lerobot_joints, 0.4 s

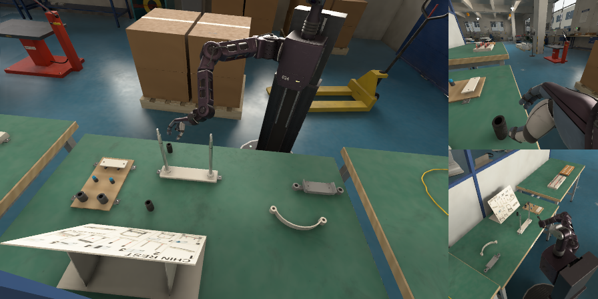R joints 94 42 -136 82 -139 68 4, 601 -382 71, 66 -11 -74, -16 -99 0, 42, tips 12 12 104, 20 67 106, 5 66 105, -8 34 55, -18 32 50. Torso joints 601. Base. Camera 1111 145 741, -61 -30 -73, -49 87 6
{"j1.pos": 93.9, "j2.pos": 41.9, "j3.pos": -136.0, "j4.pos": 82.5, "j5.pos": -139.1, "j6.pos": 68.3, "j7.pos": 3.7, "grip.pos": 52, "thumb_x.pos": 12.5, "thumb_y.pos": 11.9, "thumb_z.pos": 104.5, "index_x.pos": 19.5, "index_y.pos": 66.8, "index_z.pos": 105.7, "middle_x.pos": 5.4, "middle_y.pos": 66.4, "middle_z.pos": 105.5, "ring_x.pos": -8.2, "ring_y.pos": 33.7, "ring_z.pos": 55.2, "little_x.pos": -17.8, "little_y.pos": 32.4, "little_z.pos": 50.3, "t1.pos": 601.1, "forward.pos": 0.0, "left.pos": 0.0, "turn_left.pos": 0.0}

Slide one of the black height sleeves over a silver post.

{"j1.pos": 87.4, "j2.pos": 37.7, "j3.pos": -131.2, "j4.pos": 72.3, "j5.pos": -138.8, "j6.pos": 65.9, "j7.pos": 0.7, "grip.pos": 52, "thumb_x.pos": 12.6, "thumb_y.pos": 12.1, "thumb_z.pos": 104.4, "index_x.pos": 19.5, "index_y.pos": 66.4, "index_z.pos": 105.7, "middle_x.pos": 5.4, "middle_y.pos": 65.9, "middle_z.pos": 105.4, "ring_x.pos": -8.3, "ring_y.pos": 33.8, "ring_z.pos": 54.4, "little_x.pos": -17.6, "little_y.pos": 32.4, "little_z.pos": 50.4, "t1.pos": 600.0, "forward.pos": 0.0, "left.pos": 0.0, "turn_left.pos": 0.0}
